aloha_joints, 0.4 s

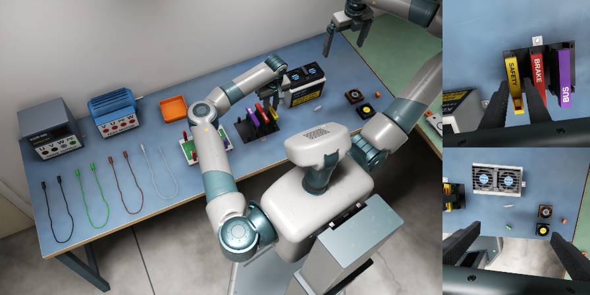R joints -5 120 19 107 -58 92 -141, 442 -495 356, 0 0 -100, -26 -97 0, 128. L joints 88 -15 -89 74 88 -90 -102, 518 -243 95, 0 0 -100, 19 98 0, 28. Torso joints 650. Base. Camera -219 449 1478, 44 -26 -86, -56 -83 -3
[1.542, -0.263, -1.560, 1.288, 1.537, -1.577, -1.785, 0.22, -0.084, 2.097, 0.330, 1.873, -1.009, 1.610, -2.453, 1.00, 0.650, 0.000, 0.000, 0.000]

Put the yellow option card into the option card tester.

[1.542, -0.265, -1.560, 1.286, 1.538, -1.578, -1.786, 0.00, -0.084, 2.097, 0.330, 1.873, -1.009, 1.610, -2.453, 1.00, 0.650, 0.000, 0.000, 0.000]
